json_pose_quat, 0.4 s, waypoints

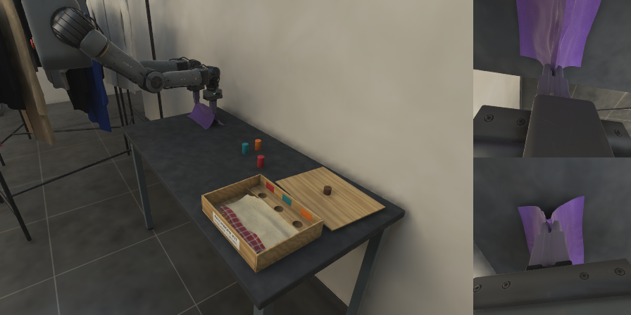R 643 -104 852, 0 0 -100, -100 -1 0, 2. L 644 107 852, 0 0 -100, -100 0 0, 2. Base. Camera -83 -1454 1402, 48 73 -48, 84 -54 1
{"right": {"position": [0.643, -0.104, 0.852], "rotation": [0.000, 0.709, -0.705, 0.000], "gripper": 0.002}, "left": {"position": [0.644, 0.107, 0.852], "rotation": [0.002, 0.708, -0.706, -0.001], "gripper": 0.002}, "base": [0.000, 0.000, 0.000]}

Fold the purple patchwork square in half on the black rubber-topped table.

{"right": {"position": [0.642, -0.103, 0.888], "rotation": [0.001, 0.709, -0.705, 0.000], "gripper": 0.004}, "left": {"position": [0.644, 0.107, 0.888], "gripper": 0.003}}
